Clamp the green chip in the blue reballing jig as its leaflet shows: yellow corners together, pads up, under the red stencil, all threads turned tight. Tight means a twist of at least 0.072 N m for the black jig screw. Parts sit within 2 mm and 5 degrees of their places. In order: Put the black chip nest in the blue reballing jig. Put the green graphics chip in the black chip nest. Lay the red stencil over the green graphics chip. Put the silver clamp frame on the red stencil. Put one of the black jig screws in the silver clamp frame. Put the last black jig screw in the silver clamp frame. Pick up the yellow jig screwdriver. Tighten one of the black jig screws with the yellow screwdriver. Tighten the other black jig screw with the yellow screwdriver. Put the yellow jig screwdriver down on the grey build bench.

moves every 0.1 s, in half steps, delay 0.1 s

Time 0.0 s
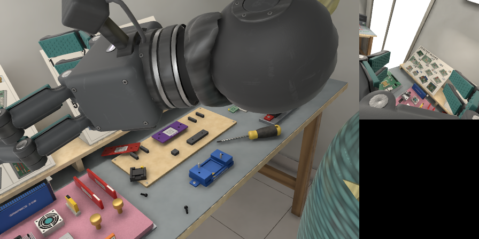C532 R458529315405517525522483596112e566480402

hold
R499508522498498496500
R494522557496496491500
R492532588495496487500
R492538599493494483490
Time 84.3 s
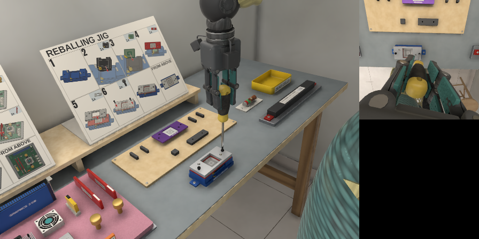C532 R517590418500600500592500538031e632504445

R501500497497608499500
R498500496499608498500
R500500496499608498500e486444436
R500500496499608498500
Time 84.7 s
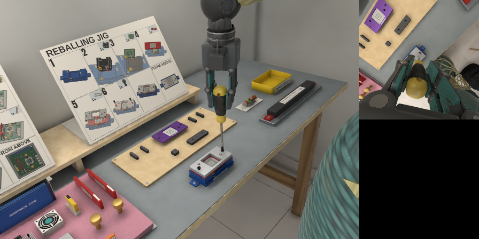C532 R518590418499600500590501457031e630491433

R501500497497600499500
R501500497497580497500
R501500497498564496500
R500500496498558496500e472462438
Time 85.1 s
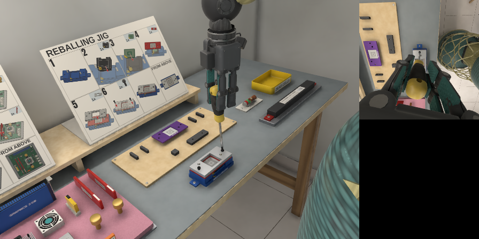C532 R518590418498600500537501407031e627480418

R500496496498540496500e474464439
R500486496498512496500
R501484497499470498500
R501494502500424500500
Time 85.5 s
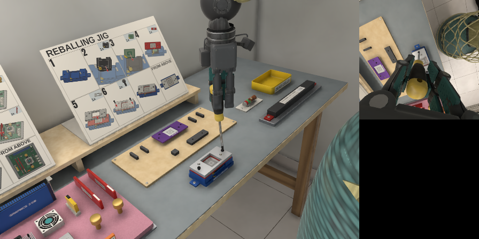C532 R518589417499600500509500400031e623473407

R499500503500398500500
R498500501500392500500
R499500498500394500500
R500500500499394503500
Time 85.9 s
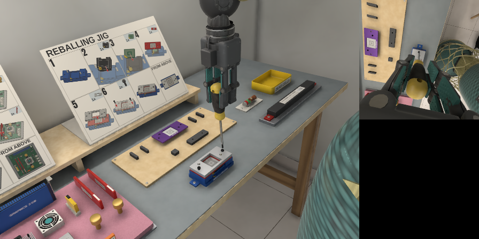C532 R518588417500600500571500430031e628483423

R500500500499392503500
R500500500500392500500
R500500500500392500500
R498500501501392502500e505560557
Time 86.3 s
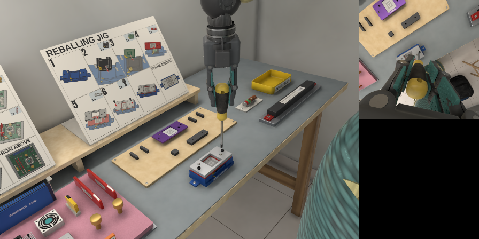C532 R518588417500600500600500505031e632496438

R500500500501394502500
R500500500500394500500
R499500498500392500500
R499500498501392502500
